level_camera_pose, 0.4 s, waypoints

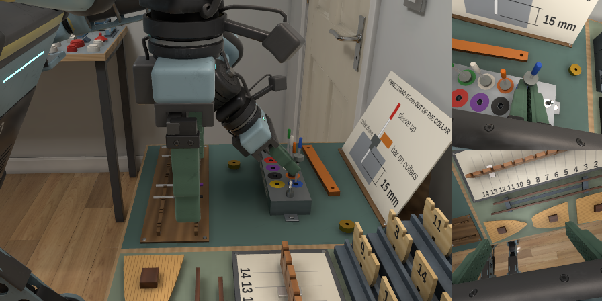R -33 218 390, 0 100 0, 2 0 -100, 110. L 120 395 735, 68 73 3, 4 0 -100, 3. Base. Camera 1303, 0 44 90, 100 0 0
R492555347500600500502500400110 L530599434568573503504500400003 B500500500

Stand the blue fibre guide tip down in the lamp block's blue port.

R492554347 L530600434568573503504500400000
